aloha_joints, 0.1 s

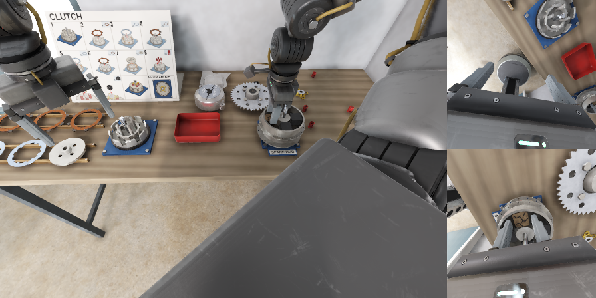R joints -24 122 11 133 -59 11 95, 349 -452 947, 0 0 -100, 78 -63 0, 41. L joints 142 -11 -138 91 -29 50 -163, 509 -6 1076, 0 0 -100, 0 -100 0, 110. Torso joints 682. Base. Camera 107 -48 1369, 45 -39 -80, -65 -76 0
[2.472, -0.183, -2.406, 1.580, -0.504, 0.872, -2.844, 1.00, -0.413, 2.133, 0.197, 2.320, -1.026, 0.193, 1.657, 0.37, 0.682, 0.000, 0.000, 0.000]

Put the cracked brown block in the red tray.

[2.473, -0.183, -2.406, 1.581, -0.504, 0.872, -2.843, 1.00, -0.456, 2.123, 0.198, 2.318, -1.009, 0.152, 1.653, 0.37, 0.682, 0.000, 0.000, 0.000]
